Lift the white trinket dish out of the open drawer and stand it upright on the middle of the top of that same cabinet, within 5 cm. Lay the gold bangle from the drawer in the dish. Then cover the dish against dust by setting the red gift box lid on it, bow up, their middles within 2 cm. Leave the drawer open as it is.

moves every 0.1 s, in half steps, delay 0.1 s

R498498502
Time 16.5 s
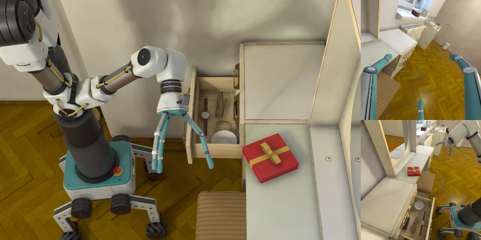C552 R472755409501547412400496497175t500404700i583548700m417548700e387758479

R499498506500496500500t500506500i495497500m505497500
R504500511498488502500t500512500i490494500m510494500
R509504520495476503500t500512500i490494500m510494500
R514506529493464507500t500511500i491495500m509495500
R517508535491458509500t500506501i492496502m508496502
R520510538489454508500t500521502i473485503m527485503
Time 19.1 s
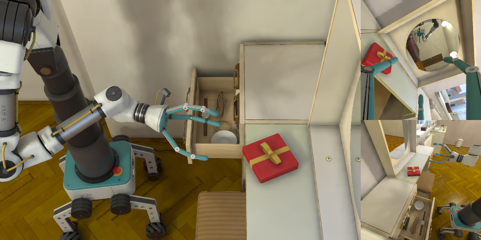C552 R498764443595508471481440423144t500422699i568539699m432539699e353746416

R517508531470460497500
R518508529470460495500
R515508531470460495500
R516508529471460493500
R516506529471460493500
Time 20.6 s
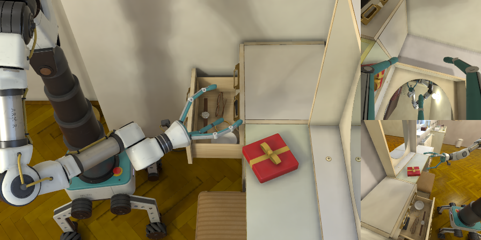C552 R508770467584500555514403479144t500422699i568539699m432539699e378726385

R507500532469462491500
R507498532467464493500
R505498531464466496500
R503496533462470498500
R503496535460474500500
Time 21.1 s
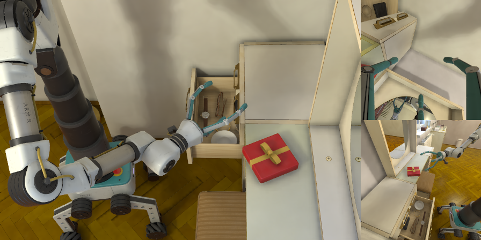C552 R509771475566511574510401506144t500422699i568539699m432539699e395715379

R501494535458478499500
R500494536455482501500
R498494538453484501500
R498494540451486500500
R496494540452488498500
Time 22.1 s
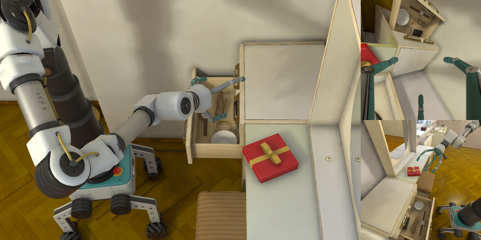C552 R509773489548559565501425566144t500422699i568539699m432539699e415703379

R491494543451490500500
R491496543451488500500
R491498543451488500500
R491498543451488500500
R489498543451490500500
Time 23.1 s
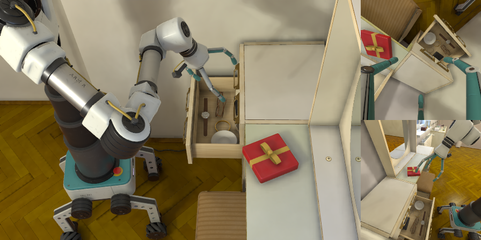C552 R505775504541590514486491599144t500422699i568539699m432539699e448707408

R487498544453490501500
R487500544453490503500
R487500541457490503500
R490500535461492502500
R492500523473494502500
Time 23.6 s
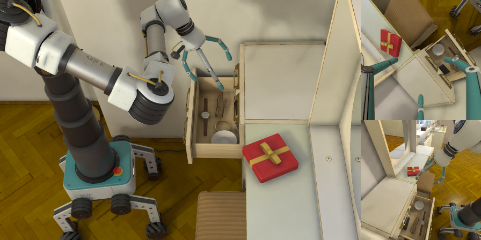C552 R503776511540591488478522595144t500422699i568539699m432539699e461707432

R494500513484496501500
hold
R498498502
hold
hold
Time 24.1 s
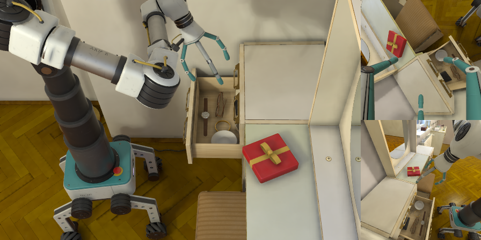C552 R501776514539589475474536589144t500422699i568539699m432539699e464706441

hold
hold
R497496504
R495496503
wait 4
R497504504e496512499
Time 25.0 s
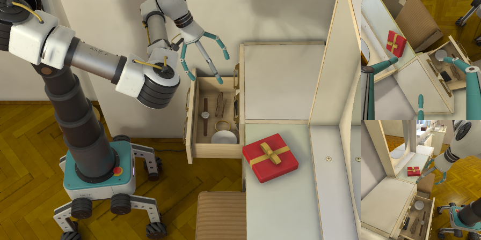C552 R501776514539589476474536589144t500422699i568539699m432539699e464706441

R497512504e494528499
R498524502e492544499
R498536502e492556497
R498548502e492566499
R500556502e492572499
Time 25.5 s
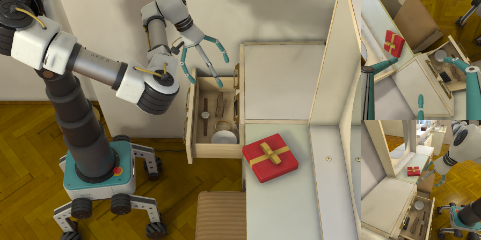C552 R501781514539589476474536589144t500422699i568539699m432539699e463713441

R498566502e490576498
R498562502e492572499
R498556502e494566497
R498552502e496562497
R498548500e498560498
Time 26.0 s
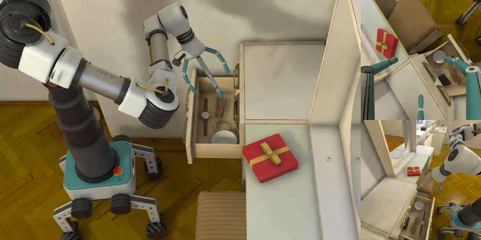C552 R501793514539589476474536589144t500422699i568539699m432539699e461728442

R498550500e498562498
R498548502e500562498
R498550502e500564498
R498552502e500564500
R498550502e500564498
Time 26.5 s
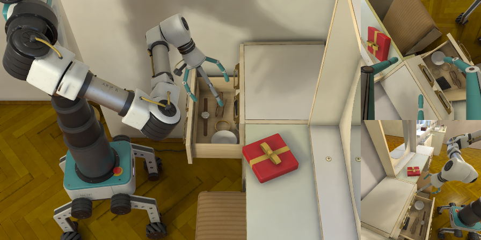C552 R501806514539589476474536589144t500422699i568539699m432539699e461742441

R498550502e500564498
R498548502500500500500e502562498
R498550502e502564498
R498550502e502564500
R498546502e504564501
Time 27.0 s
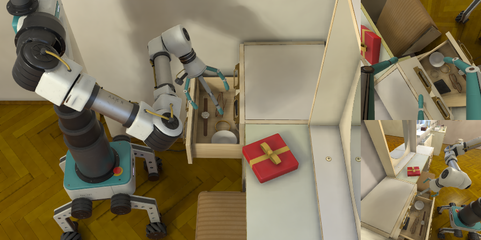C552 R501817514539589476474536589144t500422699i568539699m432539699e461756441

R498546502e504564501
R498548502e504566501
R498550502e504568501
R498550502e504570501
R500548500e504570501
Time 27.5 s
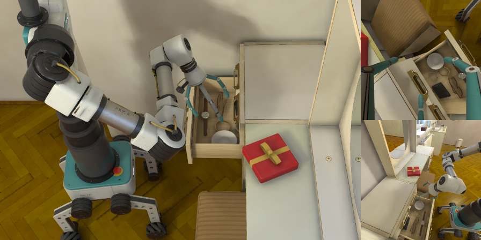C552 R501827514539589476474536589144t500422699i568539699m432539699e462770442

R500542500e504570501
R500532502e506566503
R498520502e504552503
R500508502e502532502
hold
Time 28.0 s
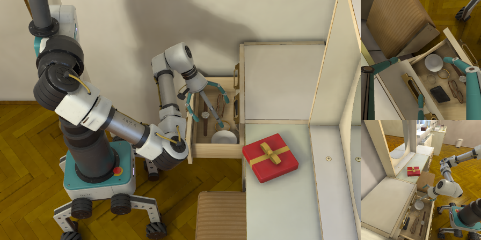C552 R501836514539589476473536589144t500422699i568539699m432539699e463785442

hold
hold
hold
Rt500517501
Rt500527502
Rt500527501
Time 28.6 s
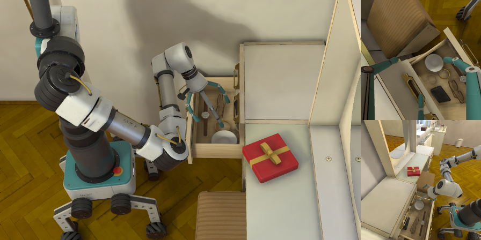C552 R501836514539589476474536589140t500426700i568539699m432539699e463787443

Rt500525499
Rt500522499
Rt500519499
Rt500517499
Rt500513499
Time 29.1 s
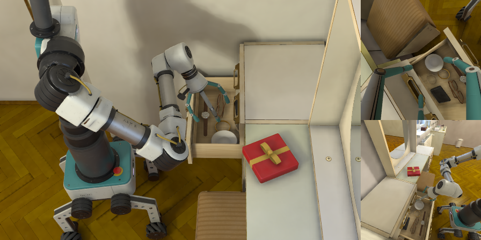C552 R501836514539589476474536589112t500470700i568539699m432539699e463787443

hold
hold
hold
R500508502496500501500
R502520502489498502500e508494513
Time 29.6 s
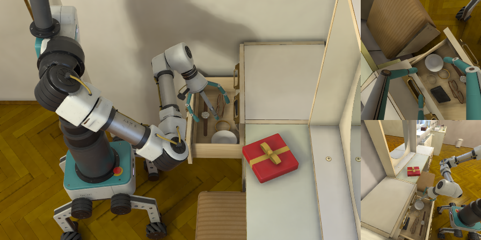C552 R501836514539589476474536589103t500482699i568539699m432539699e463787443

R506542503479496503500e513490530
R510560504469494505500e517490545
R510574504462492508500e519488562
R512582504460490510500e527476573
R514586504458490509500e529466584
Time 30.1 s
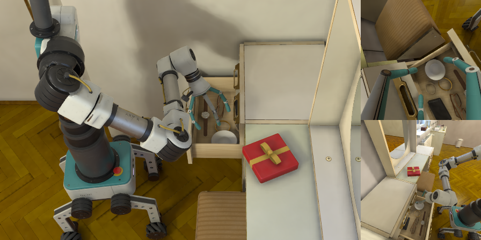C552 R503848513536584460468552580103t500482699i568539699m432539699e465785450

R518588503460492508500e520474590
R528594500471494505500e504494580
R537598496483496503500
R539590496
R533576495
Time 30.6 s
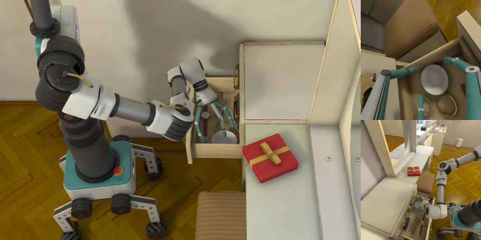C552 R509868512535574442462567564103t500482699i568539699m432539699e468782468

R522556500
R510544500
R502524500
hold
R498502502500500500500
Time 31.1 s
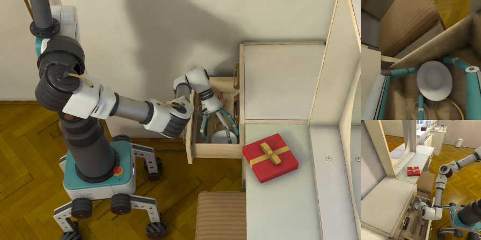C552 R512879512535574443462567564103t500482699i568539699m432539699e465786473

hold
hold
hold
Ri488493500m512493500
Ri487493500m513493500
Ri489494500m511494500
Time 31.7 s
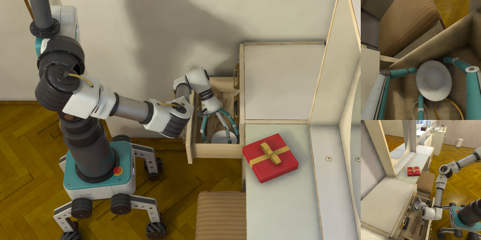C552 R512879512535574443462567564103t500482699i567539699m433539699e464786473

hold
Ri493496500m507496500
Ri490495500m510495500
Ri487494501m513494501
Ri485495501m515495501
Ri484496501m517496501
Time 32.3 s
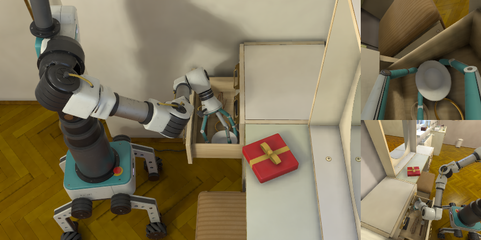C552 R512879512535574443462567564085t500482699i556531699m443530699e464786473

Ri482498501m519498500
hold
hold
R498482502
R494464501
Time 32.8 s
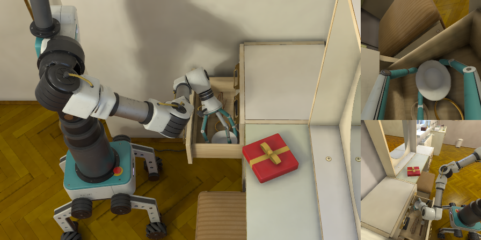C552 R512879512535574443462567564084t500482699i556531700m444531700e464786473

R481436503
R465416503
R457394505e528466466
R457378505e543440472
R467366505e557410483
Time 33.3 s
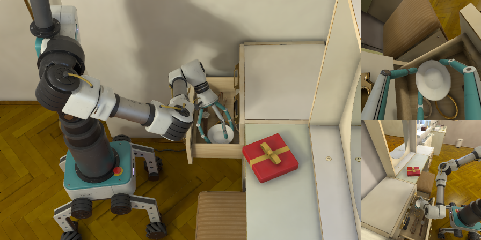C552 R508866512535575443461567564084t500482699i556532700m444531700e468782468

R475362502498498500500e565388488
R482360499498484500500e563372484
R484360499498468500500e562352481
R484360497498458502500e556330481
R485360496498454502500e545310485
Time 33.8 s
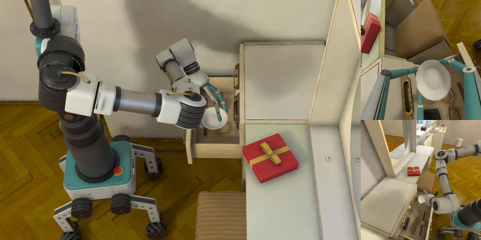C552 R503837513541574447456567560084t500482699i556532700m444531700e481759463

R485364496498454502500e528318478
R488368496498454502500e512348465
R500380500498454502500e502384452
R517392507500454502500e493408442
R546410517500456500500e491424442
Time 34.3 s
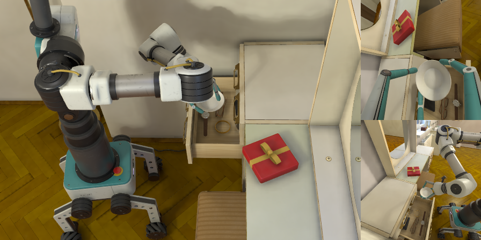C552 R502808513557574464438567540084t500482699i556532700m444531700e487723457

R573426528500458500500
R598456536498464500500
R617478543498468500500
R625496544500472498500
R626504546500472498500
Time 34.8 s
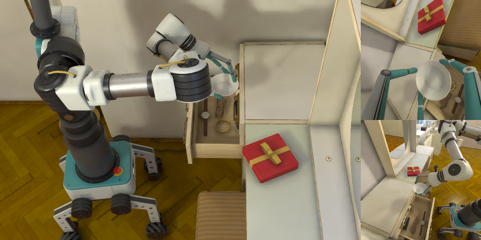C552 R519795520564574482428567520084t500482699i556532700m444531700e485711448

R627508545500472498500e500508498
R629510545500472498500e501510504
R628508547502472498500
R627510545502472500500
R623510544502474500500
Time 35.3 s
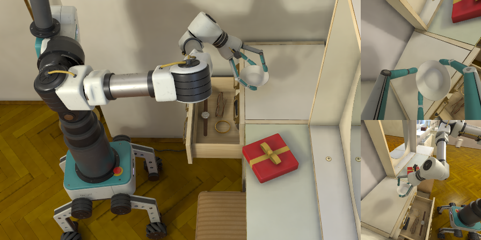C552 R547797530567574495426567505084t500482699i556532700m444531700e485713448

R613510540500476498500
R588506532500480498500
R563504524500486498500
R532502513
hold
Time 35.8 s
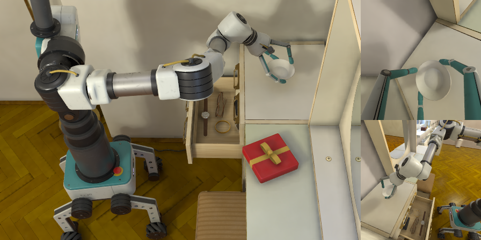C552 R570799539567574506426567493084t500482699i556532700m444531700e486717454

hold
hold
hold
R503506505
R511516508
R520532511e502524525
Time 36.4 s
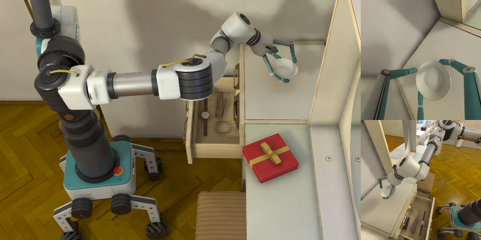C552 R572799539567574507426567492084t500482699i556532700m444531700e486718455

R526542514500498500500e503530531
R522544512
R517538511
R507530505
R501524504
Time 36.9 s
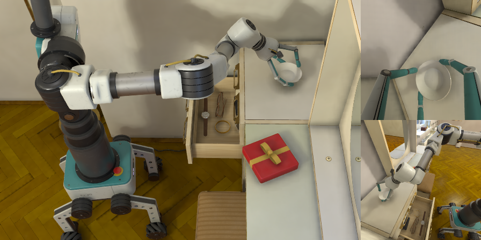C552 R577807542567574508426567492084t500482699i556532700m444531700e487724460

R500514502
hold
hold
hold
Ri511506500m489506500
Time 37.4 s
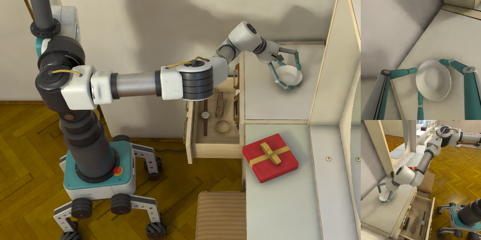C552 R578812542567574508426567492084t500482699i556532700m444531700e487726461

Ri513508499m487507499
Ri517509498m484508498
Ri512506499m489507499
Ri507504500
Rm496504501
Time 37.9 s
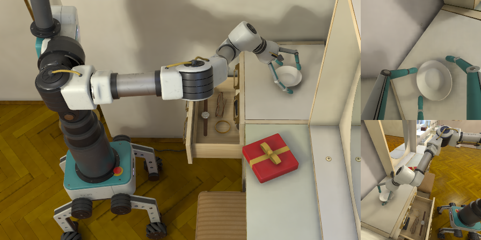C552 R578812542567574508426567492112t500482699i575542699m427541699e487726461

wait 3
R498480502502506502500t500474500i496499500m503498500
R498460502503512505500t500471500i492496500m508496500
R493428503507520509500i489494500m510494500
R484412501508528513500i489494500m510494500
R460412500511534518500i489493500m510494500
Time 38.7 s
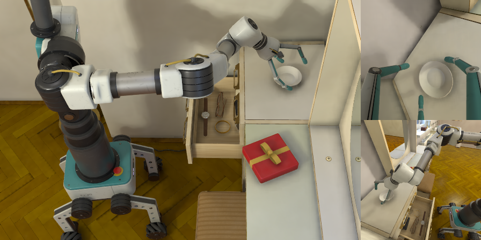C552 R577807542565576505424565497122t500455699i568539699m432540700e487723461

R432434497513538520500i489493500m510494500e496452501
R400466494513540520500i489493500m510494500e497464493
R380490489513540520500i489494500m511494500e499480484
R368508487511540520500i489494500m511494500e499492480
R366512487513540520500i490495500m511494500e500496478
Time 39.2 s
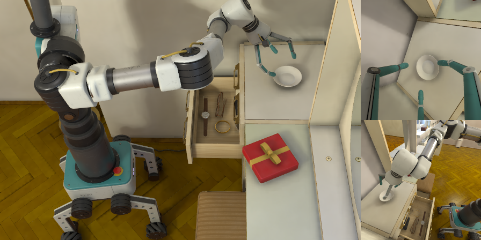C552 R561795540554584497419553525096t500454699i550529699m448530699e486714460

R364512486511540520500i495497500m504497500
R364512486513540520500i497498500m504497500
R364512486513538520500t500504500i496498500m504498500
R366514487513540520500t500508499i490495499m510495499e500508478
R370518487511540522500t500501500i498499500m502499500e499508480
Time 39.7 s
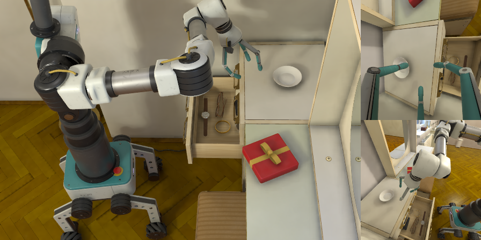C552 R534798537542591492424540551082t500454699i541524699m458524699e486713454

R376526488513540522500t500496501i503502501m498501501
R393542487513540522500m496502501
R413560488513542522500m498501500
R436580492513542522500
R456598495513542522500
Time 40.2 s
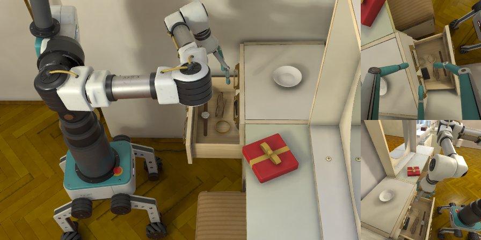C552 R505806534523597492440521577079t500454700i540523700m460523700e486718450

R480616497513540520500e497582483
R496628497513540518500e494586485
R507634497513536518500e490590488
R513636496512532516500e487592492
R515636496509522509500e486588502
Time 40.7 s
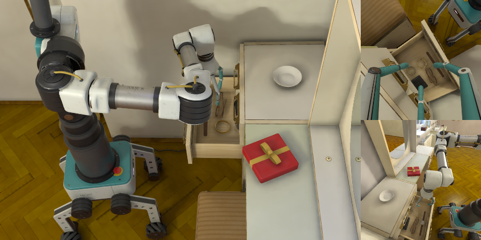C552 R499829533507600496462507592079t500454700i540523700m460523700e485736447

R514636498e484582514
R514632500e484576522
R514620500
R510594500
R508566499
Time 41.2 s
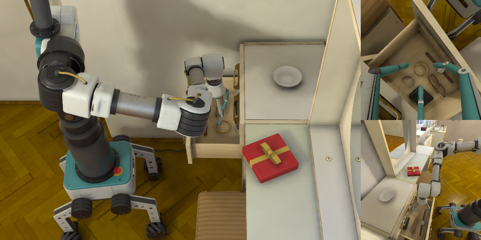C552 R503861533500600500474500596079t500454700i540523700m460523700e482753450

R504534503
R500516502500500500500
hold
hold
hold
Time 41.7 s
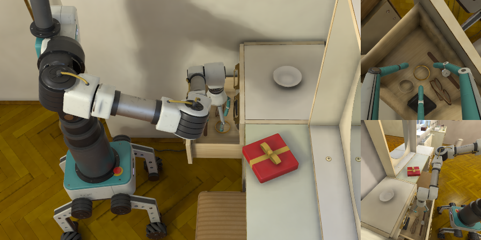C552 R504870533500600500474500596079t500454700i540523700m460523700e481759452

R503506505
R508520511
R515540521
R520554527
R520558527
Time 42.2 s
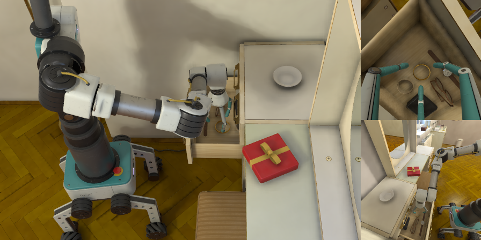C552 R505874534500600500473500596079t500454700i540523700m460523700e480761455

R519552523
R512540514
R507532507e490516525
R501526504
R500522502
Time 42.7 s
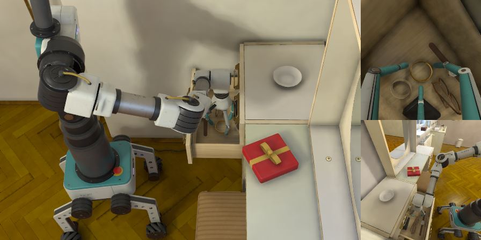C552 R509885538500600500474500596079t500454700i540523700m460523700e477768464

R500514502
hold
hold
hold
Rt500506500i495497500m505497500
Rt500511500i490495500m510494500
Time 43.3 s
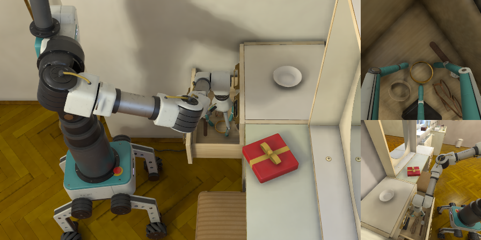C552 R509887539500600500473500596080t500454700i541523700m460523700e476769465

Rt500501500i498499500m501499500
Rt500505499i492495499m507496499
Rt500510498i486492498m512493498
Rt500514497i483491497m516491497
R498500500t500511498
